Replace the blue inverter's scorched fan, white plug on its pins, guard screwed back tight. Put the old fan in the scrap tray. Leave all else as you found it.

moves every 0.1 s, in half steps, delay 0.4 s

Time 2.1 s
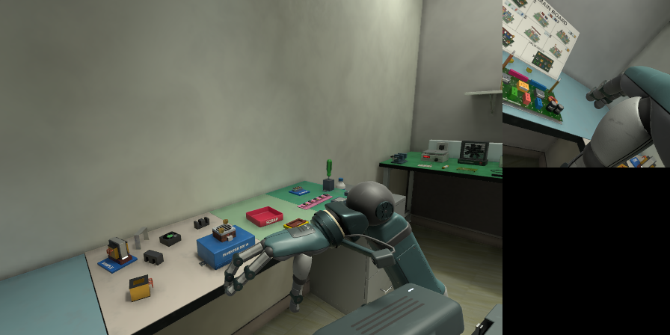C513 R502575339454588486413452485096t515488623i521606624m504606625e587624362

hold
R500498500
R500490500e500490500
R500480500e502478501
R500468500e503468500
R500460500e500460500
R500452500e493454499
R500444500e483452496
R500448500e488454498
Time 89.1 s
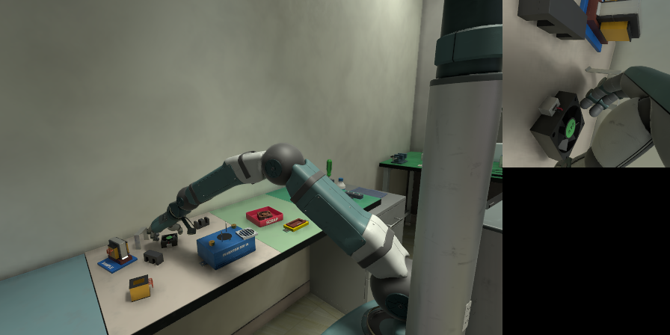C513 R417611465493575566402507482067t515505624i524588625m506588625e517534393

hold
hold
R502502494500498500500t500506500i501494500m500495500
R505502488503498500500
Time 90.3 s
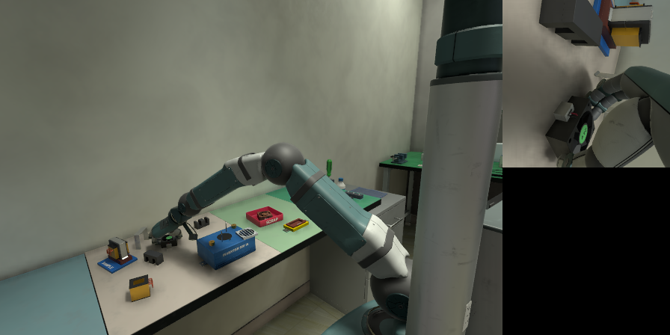C513 R418613463492574567402507481054t515512624i523581625m506581625e517533393

R496498507463534498500t501507499i500497500m500496499
R498498509460540501500m500496500
R498498509461544504500i500496500
R498500509462546505500
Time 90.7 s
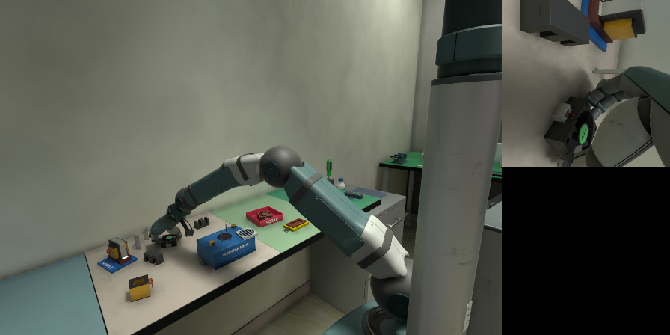C513 R418613463502584554400507493053t515513624i523581625m506581625e515536395

R500502510465548507500
R502502510468550510500
R504502508469550513500
R502504507470552514500
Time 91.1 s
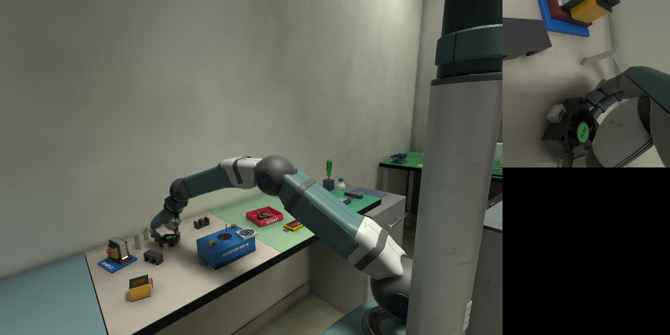C513 R418613463512596527402506521053t515513624i524581625m506581625e512542398

R503504505473552517500
R505504507473552520500
R508502506476550522500
R507506504478550523500
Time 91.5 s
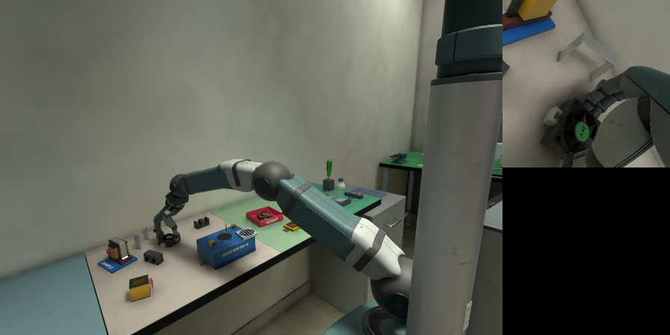C513 R418613464508600501415507552053t515513624i524580625m506581625e511545401

R509506502478548526500
R507506501481548529500
R507506501483544530500
R508506499486538530500
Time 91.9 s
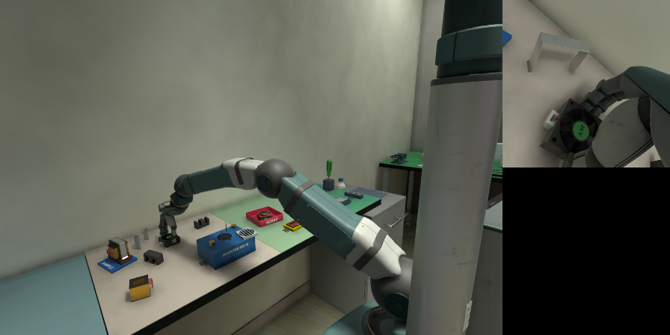C513 R418613465490598484437506578053t515512624i524580625m507581625e514542401

R507506498487532528500
R507508498491528526500
R505508497492522525500
R504506498493518520500
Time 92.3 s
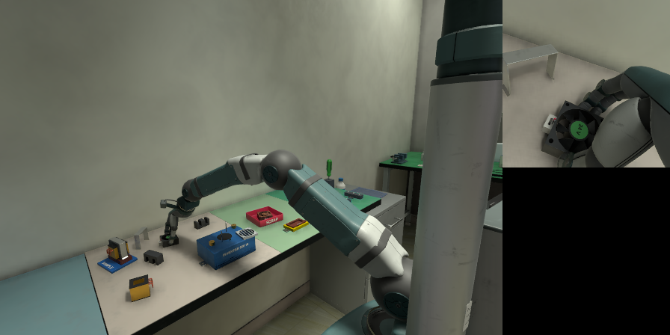C513 R419613465465591480462506592053t515512624i524580625m507581625e518537399

R504506498494514516500
R504506498495510512500
hold
hold
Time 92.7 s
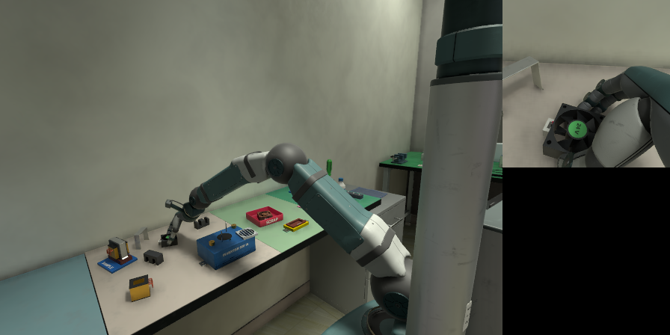C513 R419613465446582482477506597053t515512624i524580625m507581625e520533397

hold
R498504499501494493500
R496502499504486483500
R493502499508478475500
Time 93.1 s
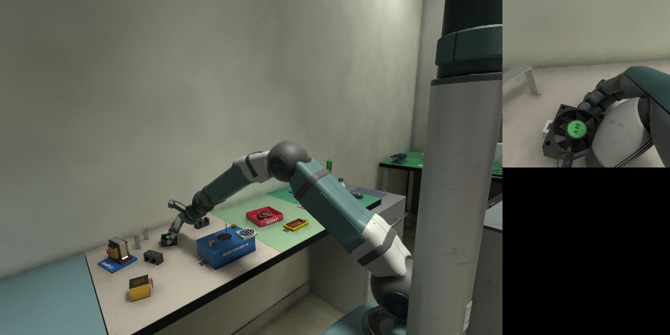C513 R419613465441579483481507598053t515512624i524580625m507581625e521532397

R493500499510470469500
R491498498512462463500
R488498498515456463500
R488500498518452466500
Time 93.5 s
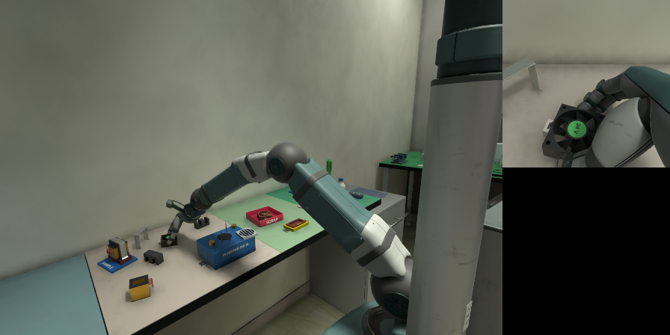C513 R419613465451585481474506596053t516512624i524580625m507581625e519534398

R491500495520450470500
R492500494520450473500
R492500494522450474500
R494500495524448478500
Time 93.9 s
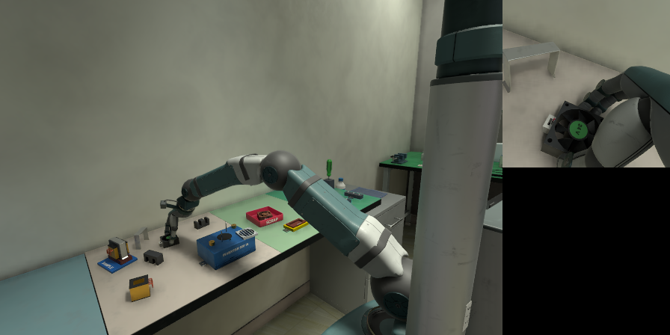C513 R419613465480596481448506585053t516512624i524579625m506581625e515540400

R495500493527448480500
R496502492527448483500
R498502493528448485500
R499502494531448487500
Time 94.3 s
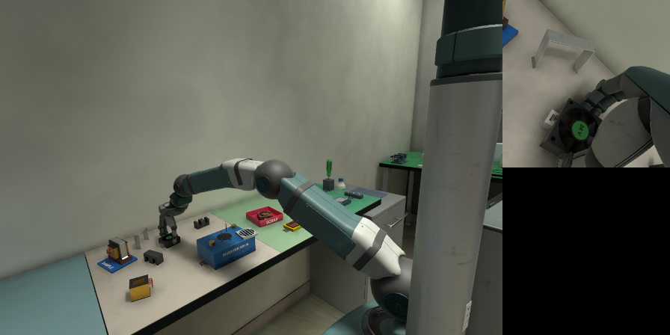C513 R418613464503600494422507562053t516512624i524580625m506581625e512545401

R501502493533450488500
R501504493532454493500
R502504494532460496500
R504504495531466497500
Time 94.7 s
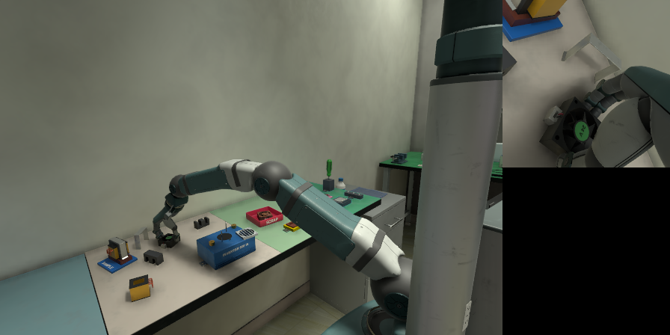C513 R418613464512598518405506531053t516512624i524580625m506581626e511544399

R504502495528470497500
R503504497524476499500
R503504497520480501500
R503504497516486500500
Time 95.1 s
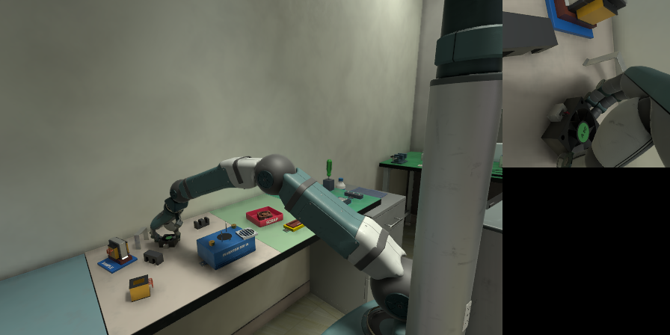C513 R418613463507590543400506504053t516513624i523580625m506581626e514539396

R503504500513490500500
hold
R502502501
hold
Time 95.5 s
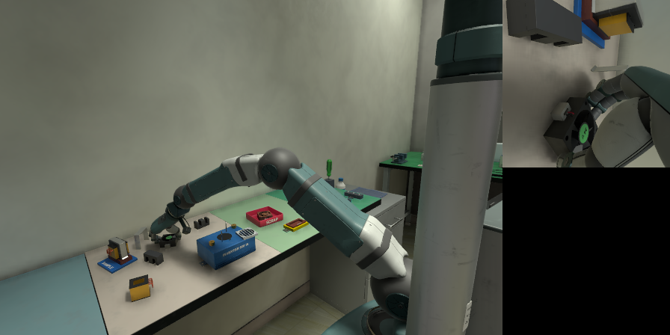C513 R418613463500583556401507490053t516513624i523580625m506581626e515535394

hold
Rt500503500i500499500m500498500
Rt500499500i500499500m500500499
Rt500498500i500502500m500502500
Rt500496500i500504500m500505500
Rt500494500i500508500m500507500
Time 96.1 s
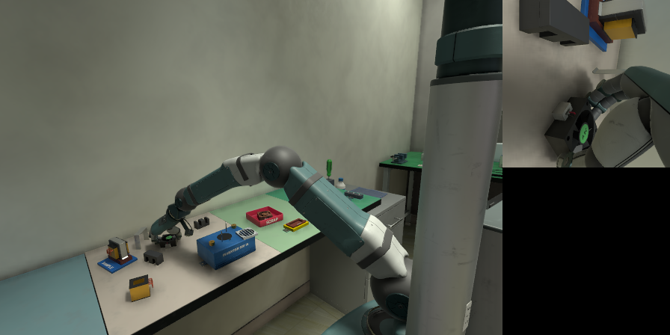C513 R418613463498581559401507488053t516513624i523580625m506581626e516535394

Rt500494500i501509500
Rt499497500i502510500
Ri502508500
Ri502507500
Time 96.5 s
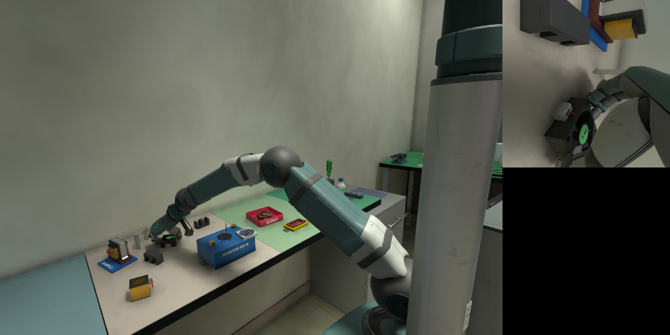C513 R418613463498581559401507488058t516510624i523581625m506584626e516535394

hold
hold
R499500502i502505500
R499496502
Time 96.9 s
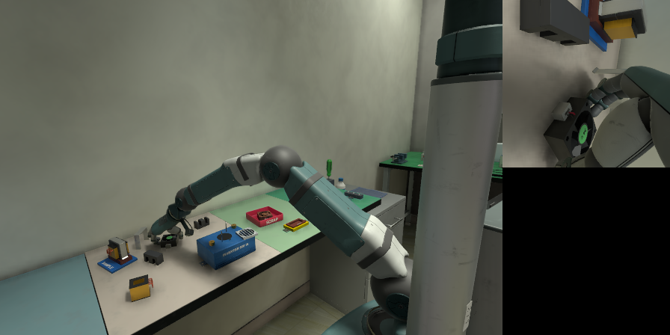C513 R418613463498581559401507488068t515505624i523589625m506588625e516535394

R499490502
R502486501i501501499
R502482501500500500500i499496500
R500484500496504502500i499495500
R499488502491510505500
R500490503483520512500
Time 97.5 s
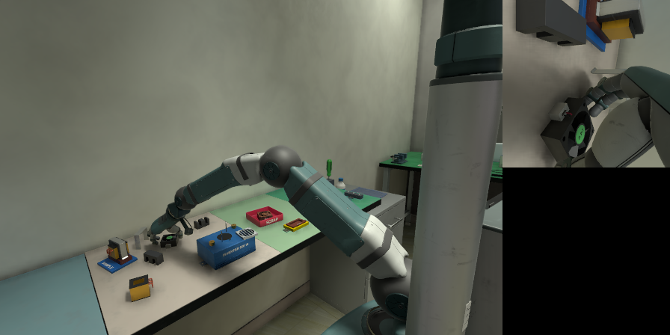C513 R418612463499581559401507488070t515505624i525593625m506588625e516534394

R501490506477530518500
R501488506471538523500
R502486507464544525500
R502486507461548528500
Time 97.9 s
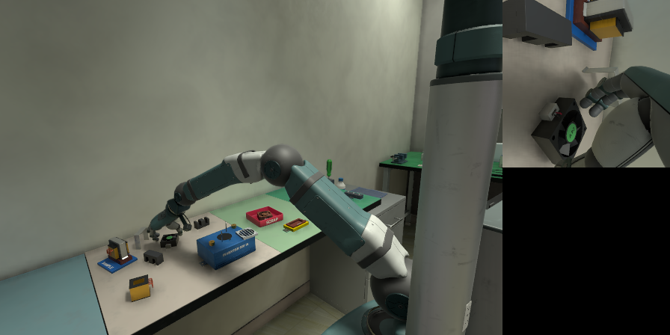C513 R418609463500584553400503495068t515505624i524588625m506588625e517534394

R505488507460550529500
R503490505460550529500
R503492505460550529500
R505496507462548531500
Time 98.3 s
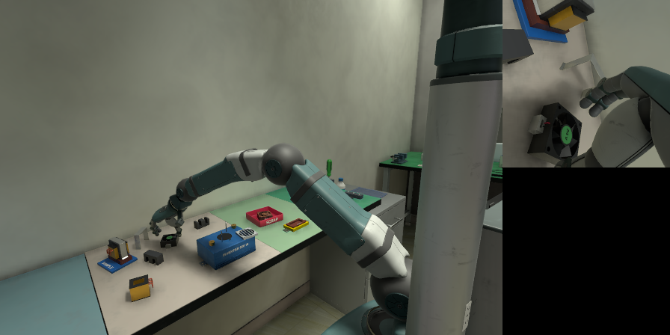C513 R418607464497595532404488526068t515505624i524588625m506588625e518533395

R505502507462550531500
R505504507462548531500
R506510505462548531500
R507510504463546529500
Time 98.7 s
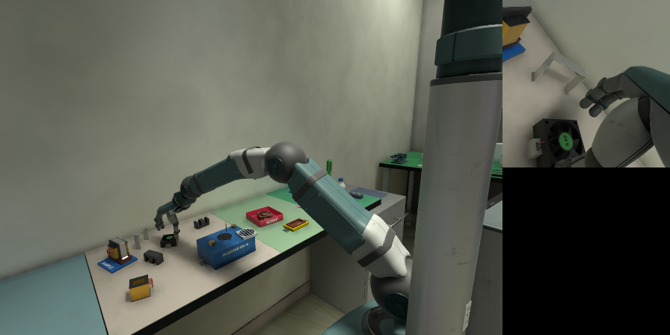C513 R418605464483598508424482562068t515505624i524588625m506588625e520532395

R507510504464542527500
R505508504470536524500
R505508504474532522500
R503506503479528519500
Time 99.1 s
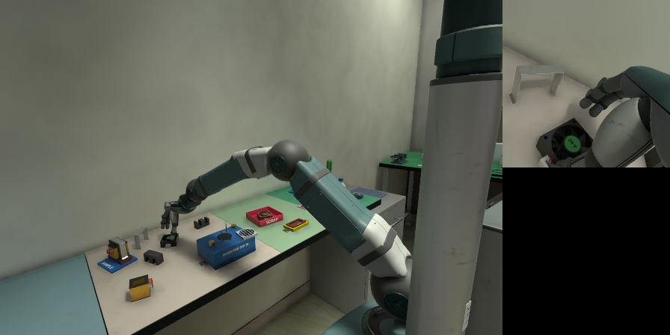C513 R419607464462592490453490587068t515505624i524588625m506588625e521531396

R504506501482522516500
R503510500487516510500
R503518500493508505500
R502522501
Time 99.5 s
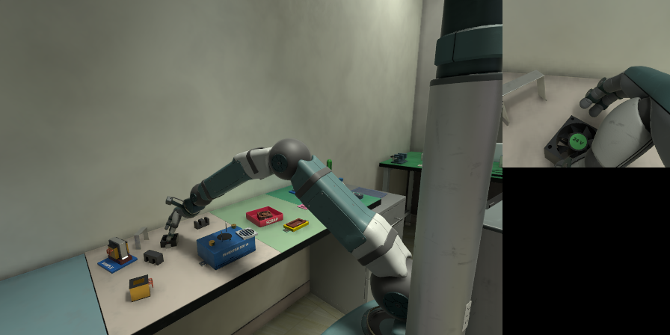C513 R419608464444582484475502597068t515505624i524588625m506588625e522531396

R499518502
R500512500
R500508500
hold
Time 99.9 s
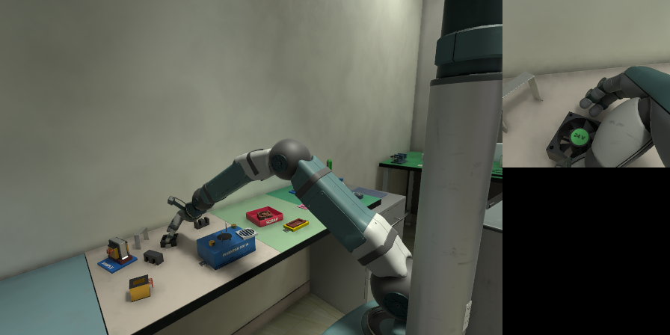C513 R419611464439578484482507598068t515505624i524588625m506588625e521531396

R500502500
hold
hold
R503500500500502503500t500506500i500495500m500495500
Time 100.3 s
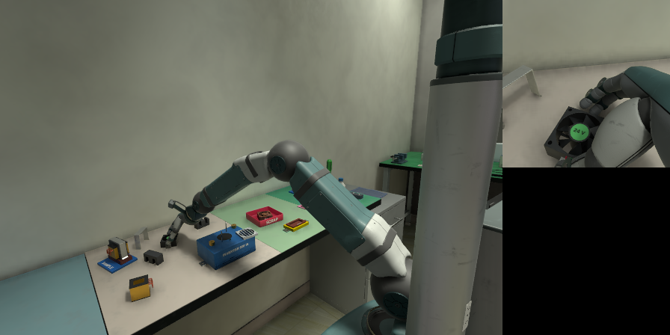C513 R419613464439578484482507598068t515505624i524588625m506588625e521532397

R506500499498504506500
Rt500506500i500495500m500495500
Rt500505500i500495500m500495500
Rt500504500i500495500m500495500
Rt500504500i500495500m500495500
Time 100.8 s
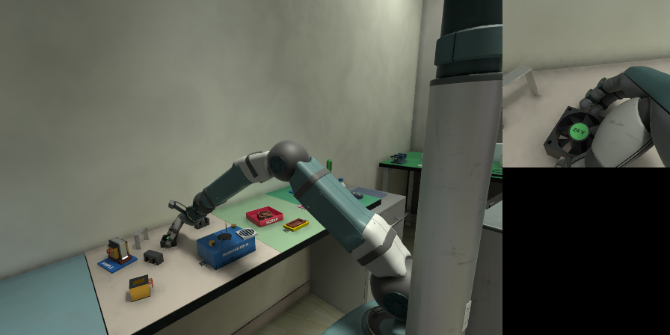C513 R419613464438577484483507598061t515509624i524585625m506585625e521532397

R498500499502494494500t500502500i500499500m500499500
R497498500504488485500t500506500i499499500m500499500
R496498502505482475500t500508500i499498500
R495498503507474470500m500497499
R493498502511466465500i500496500m500496499
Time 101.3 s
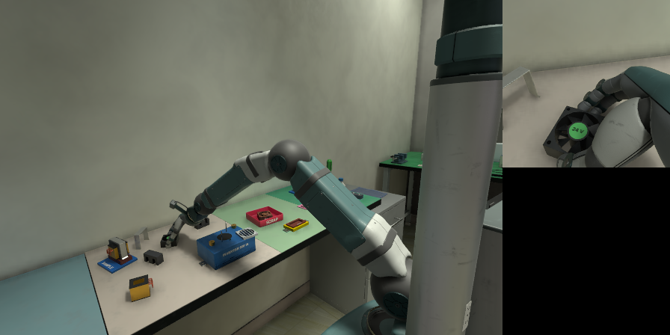C513 R419613464437576484484507598054t515512624i524580625m506581625e521532397

R492500501514462465500
R493500499515458466500
R493500499516456469500
R494500498516458472500
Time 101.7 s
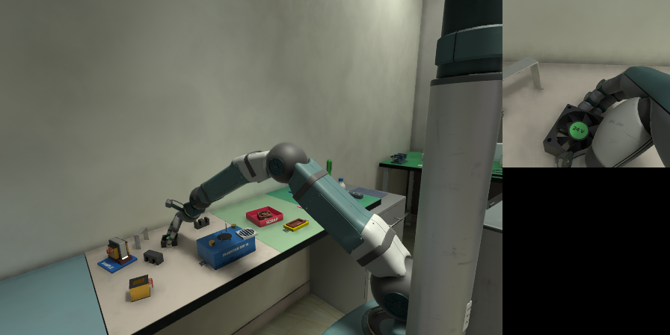C513 R419613464455587480470506595053t516513625i524581625m506582626e519535398

R493502496515462476500
R495502496515466482500
R495502496514470486500
R497502497512474489500
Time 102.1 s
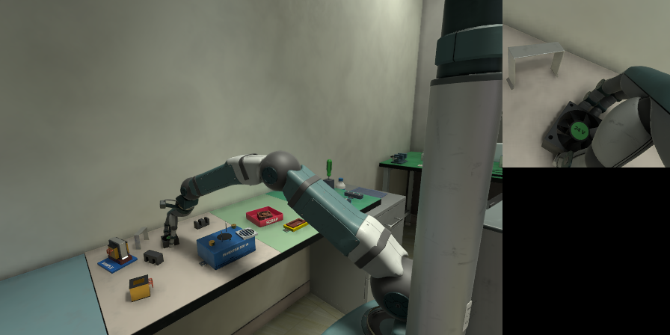C513 R419612464483597481445506583053t516513625i524581625m507581626e515541400

R497504497509478489500
R498504499506482492500
R500504497507488495500
R500502500504494498500
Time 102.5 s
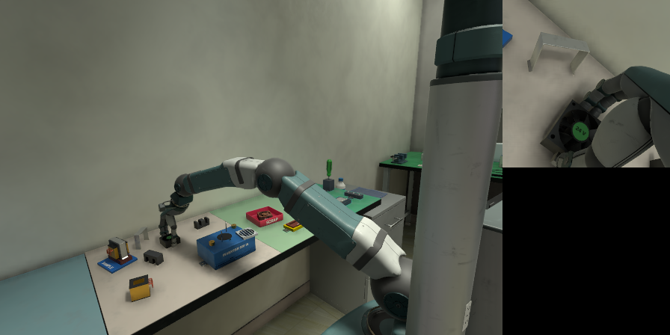C513 R418612464498599489428506569053t516513625i524581625m507581626e512544401

R500502500501498498500
hold
hold
Rt499510499i500495500m500495499
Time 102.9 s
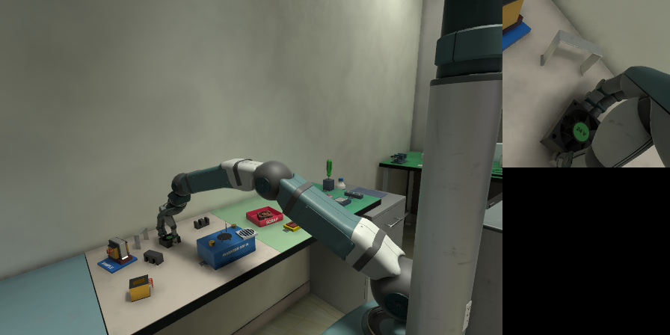C513 R418612464504600494421507561053t516513625i524581625m507581626e512545401

Rt500520497i499490499m500490498
R502500501t501532493i499484498m499485496
R502494501t502534492i498483498m499484496
R502488501t502535491i498482497m499483495
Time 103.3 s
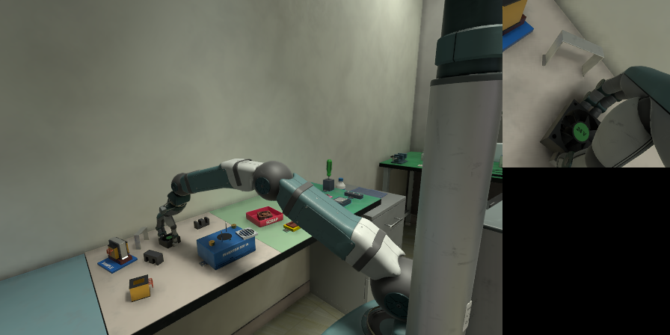C513 R418612464505600494421507560053t515513625i524581625m507581626e512545401

R500482503t504535491
R500476500
R501470498
R507462498
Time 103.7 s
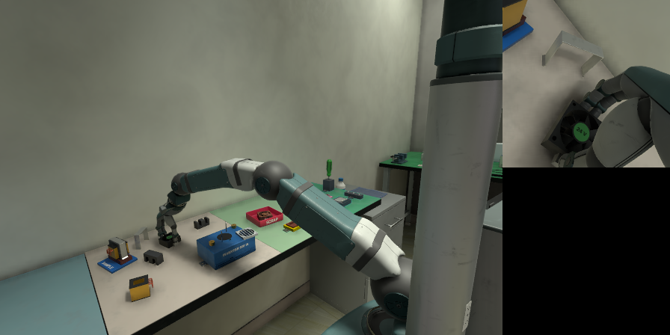C513 R418611464505600494421507561052t513513625i524580625m506580625e512545401

R513454497
R521436494500502500500
R530422489499504502500
R545414483499504502500t506536490
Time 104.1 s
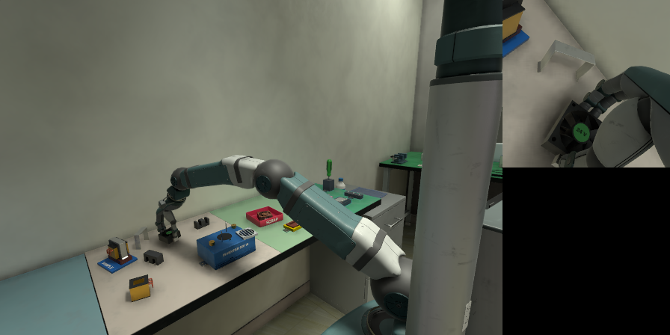C513 R419606464505600494421507561051t513513625i524579625m506580625e513543400

R562420479497506500500
R580440473497508500500
R592464467497510500500
R600482464497510500500
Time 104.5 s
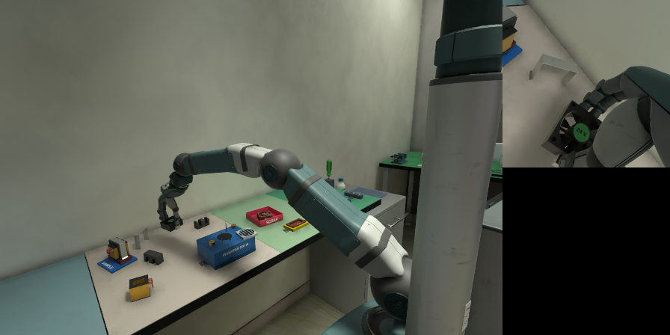C513 R425591462504600494422507562051t513513625i524579625m506580625e519534397

R603494463497510500500
R598500467497510500500
R590504470497510500500
R579508474497510500500
